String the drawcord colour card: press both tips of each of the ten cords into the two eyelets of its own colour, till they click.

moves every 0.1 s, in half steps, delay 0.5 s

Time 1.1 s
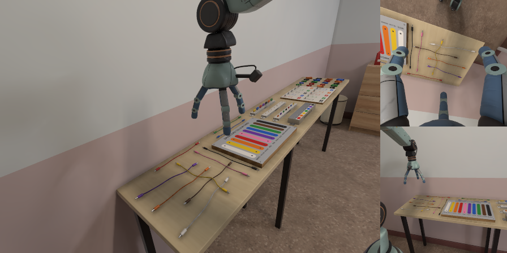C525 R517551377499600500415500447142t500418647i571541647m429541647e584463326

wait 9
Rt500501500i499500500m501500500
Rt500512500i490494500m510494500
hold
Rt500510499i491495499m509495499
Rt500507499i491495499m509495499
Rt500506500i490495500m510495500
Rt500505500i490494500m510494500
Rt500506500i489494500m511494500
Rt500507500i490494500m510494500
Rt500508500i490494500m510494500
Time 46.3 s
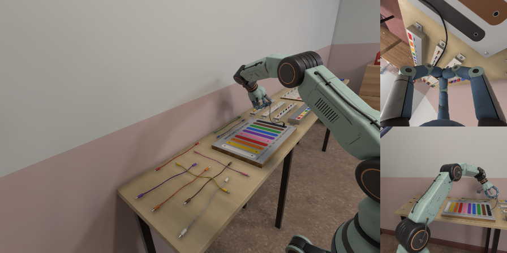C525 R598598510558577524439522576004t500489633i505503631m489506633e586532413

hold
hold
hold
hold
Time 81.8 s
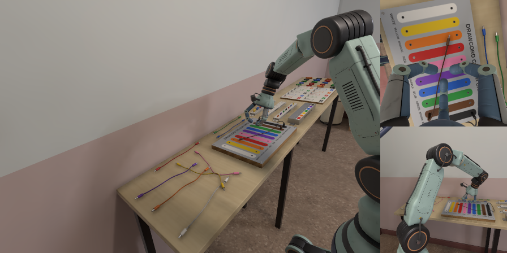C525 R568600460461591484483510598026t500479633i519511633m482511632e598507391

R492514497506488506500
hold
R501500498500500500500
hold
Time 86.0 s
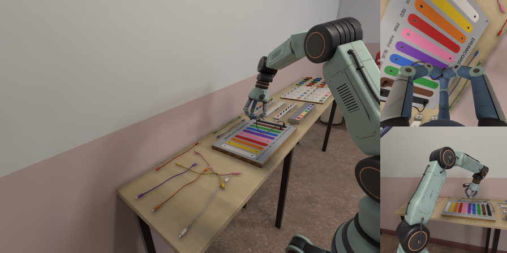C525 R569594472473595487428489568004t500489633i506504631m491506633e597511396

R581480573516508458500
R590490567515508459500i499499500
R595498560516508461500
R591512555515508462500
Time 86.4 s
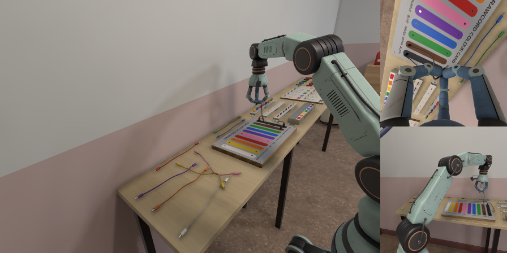C525 R582583491501600495432505573004t500489633i506503631m490506633e596521407

R575520547514506464500
R513540516514504468500
R450554481513504473500
R414558460512502479500
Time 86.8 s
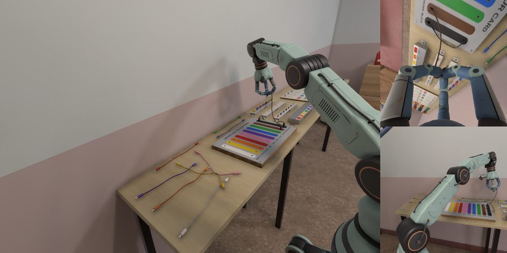C525 R601578506531595504440516579004t500489633i506503631m490506633e597535419

R406562457508500484500i500499501
R412562459504500491500t500507495i501500501m506493493
R418560460
R438554464m507492493
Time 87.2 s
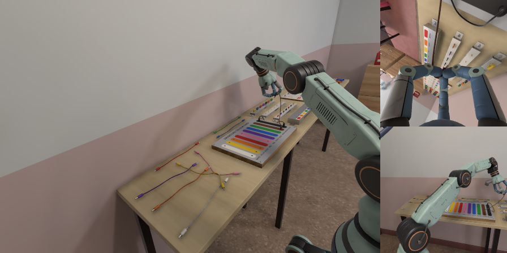C525 R611584513554584511450521584004t500489633i506503631m490506633e596541422

R456550469
R471542476
R481530482
R492516490
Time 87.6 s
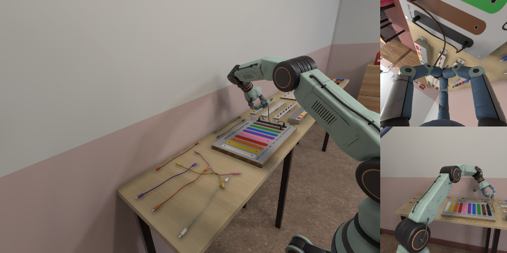C525 R590598503562577515453522585004t500489633i506504631m490506633e582535414

hold
hold
R496510502493500500500
R495520504486502500500
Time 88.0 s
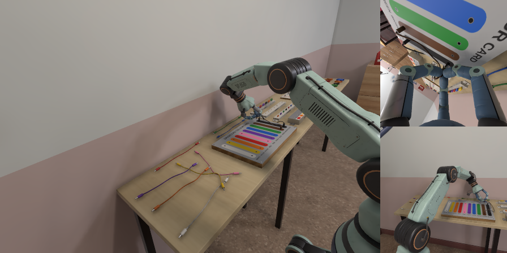C525 R583607498562577514453522585004t500489633i507504632m490506633e578536412

R495520504488502499500
R499512502
hold
hold
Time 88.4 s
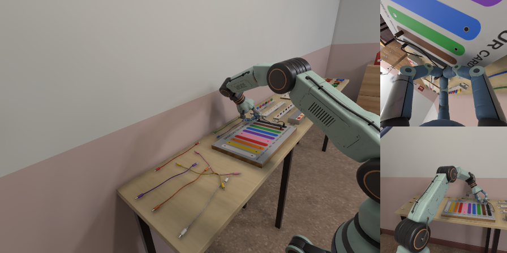C525 R583608497562577514453523585004t500489633i507504632m490506633e578536412

hold
R500500500t500507494i500499500m509492492
R500496500498500499500t500508494i499498500m509491491
R502496497494500498500i500499500
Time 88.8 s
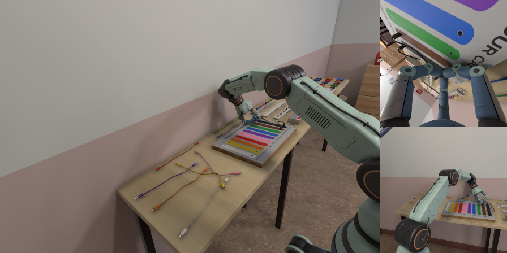C525 R582612497562578508453528584004t500489633i507504631m490506633e577541415

R504498493488500499500t500506495m507493493
R505500496
R504504498m507492493
R501506498
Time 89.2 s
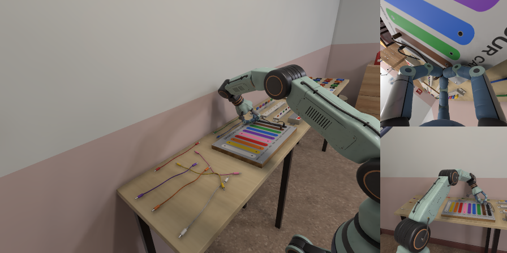C525 R582611497562578508453529584004t500489633i507504631m490506633e577541415

R500504500
hold
Rt500507495
R500502500t500508494i499499500m509492491
